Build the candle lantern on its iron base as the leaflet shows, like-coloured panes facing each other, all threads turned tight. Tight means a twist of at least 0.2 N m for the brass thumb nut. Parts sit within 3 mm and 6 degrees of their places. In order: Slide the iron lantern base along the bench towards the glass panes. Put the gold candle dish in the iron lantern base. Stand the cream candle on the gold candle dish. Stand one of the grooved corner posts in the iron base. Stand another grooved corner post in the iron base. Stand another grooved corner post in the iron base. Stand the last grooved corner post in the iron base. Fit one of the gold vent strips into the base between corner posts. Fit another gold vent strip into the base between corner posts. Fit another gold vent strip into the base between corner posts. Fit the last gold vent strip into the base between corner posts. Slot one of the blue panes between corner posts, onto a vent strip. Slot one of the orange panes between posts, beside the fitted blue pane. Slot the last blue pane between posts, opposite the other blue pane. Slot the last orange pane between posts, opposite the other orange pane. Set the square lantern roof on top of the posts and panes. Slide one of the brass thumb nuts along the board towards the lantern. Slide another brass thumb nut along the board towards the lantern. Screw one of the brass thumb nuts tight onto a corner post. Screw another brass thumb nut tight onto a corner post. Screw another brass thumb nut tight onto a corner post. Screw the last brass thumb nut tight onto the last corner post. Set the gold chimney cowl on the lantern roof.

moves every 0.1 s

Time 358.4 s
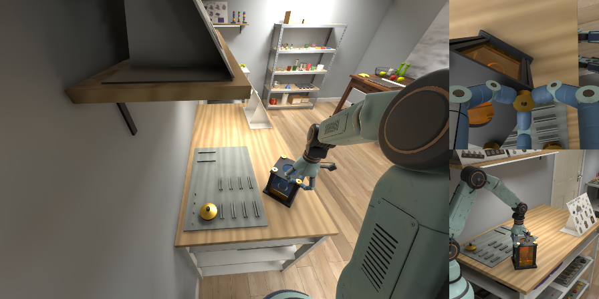C541 R584634350500600499428499430021t500481631i516509632m485509632e566519283 E495541

R500499500500559500500t500509495i485492490m513492491
R500499500500560500500t500511493i484491488m514491489
R500499500500561500500t500512493i483491487m516490488
R500499500500561500500
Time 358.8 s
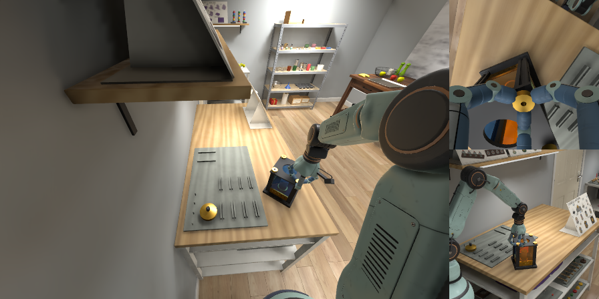C541 R584634350500600499401500513020t500481631i515509632m485509631e566519283 E495541

R500499500500559500500
R500499500500559500500
R500499500500559500500
R500499500499560500500
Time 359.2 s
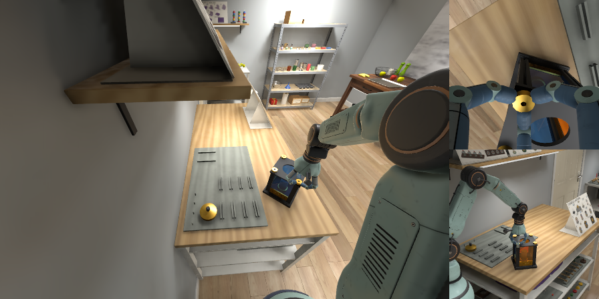C541 R584634350500600500448500585020t500481631i515509632m485509631e566519283 E495541

R500499500499560500500
R500499500500561499500
R500499500500560499500
R499499500500561500500
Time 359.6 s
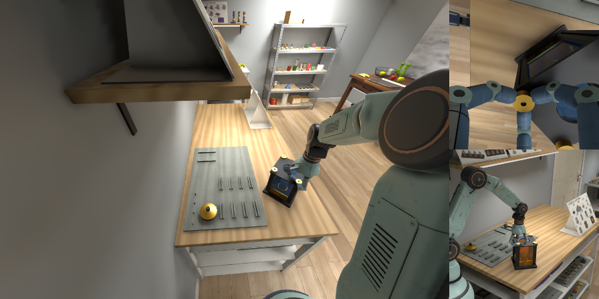C541 R584635350500600499534501594019t500481631i515509632m485509632e566519284 E495541

R499499500500559500500
R499499500500551500500
R499499500500541499500
R499499500500537499500
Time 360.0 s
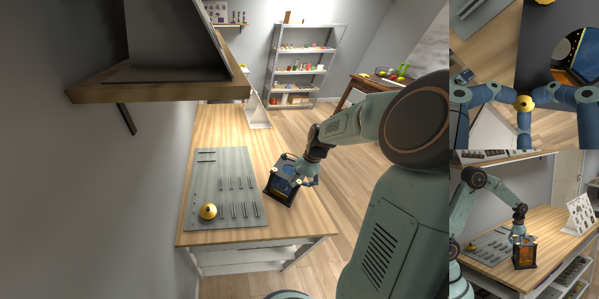C541 R584635350500600499590501544019t500482631i515509632m485509632e565520284 E495541

R499499500501535500500
R499499500501535500500
R499499500500533500500
R499499501500521500500i481494488m514488488
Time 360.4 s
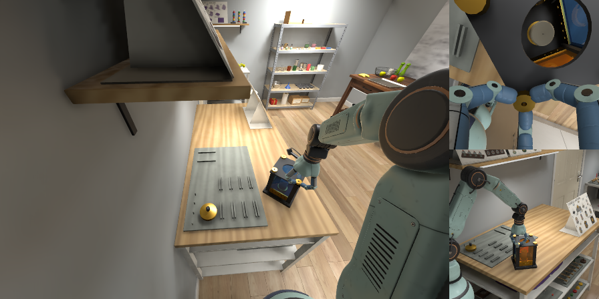C541 R584635350499600499600501495019t500482631i517507632m486511632e566519283 E495541

hold
R500499501500501499500
hold
Ri480496487m513486488
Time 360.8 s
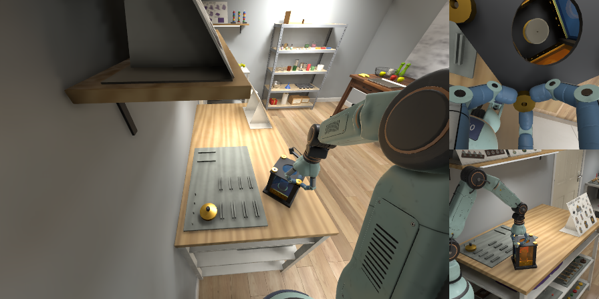C541 R584635350500600499599500488020t500482631i517507632m486511632e566519283 E495541

R500499501500502500500
R500499501500511500500
R499499500500520500500
R500499500500524500500
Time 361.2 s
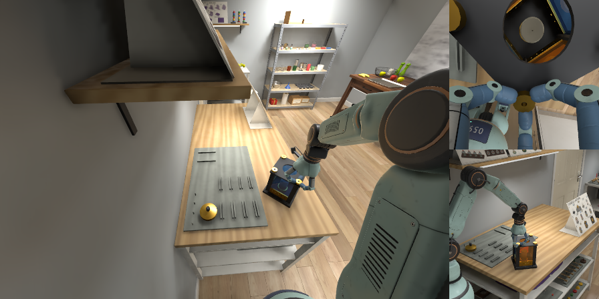C541 R584635350500600499596500473019t500482631i516507632m486510632e565519283 E495541

R500499501500526500500i479497487m513486488
R500499501500526500500
R499499500500526500500
R499499500500526500500t500511492i481497488m512483487
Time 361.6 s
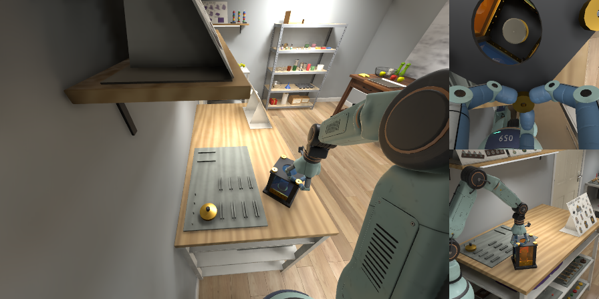C541 R584634350499600499579500439019t500482631i515507632m487513632e566519283 E495541

R499499500500524500500
R499499500500515499500i481498488m511481487
R499499500500506499500
Ri481500488m510480487
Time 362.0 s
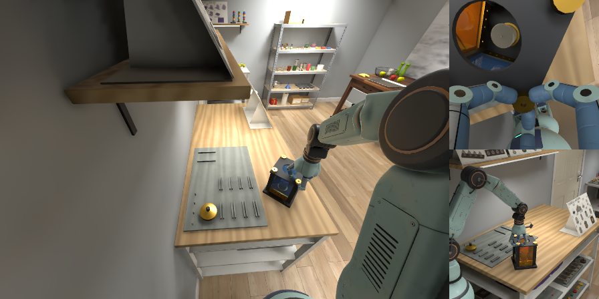C541 R584635350500600500564500423019t500482631i515506632m487514632e565519283 E495541

hold
Rt500509494i486497491m510485490
R498498499t500503498i495500498m503495498
R498497499t500499500i501500500m499500500
Rt500497500i502502500m497501500
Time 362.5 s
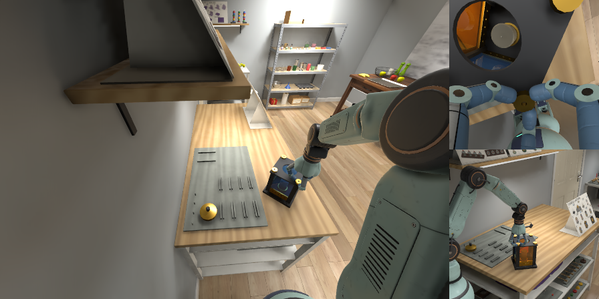C541 R584634350500600500564500423023t500481632i518506632m487515632e565519283 E495541

R499497500t500495500i503503500m495501500
R500490500t500493501i504506500m493500500
R500482500t500496501i504506500m493498500
R500480499i502504500
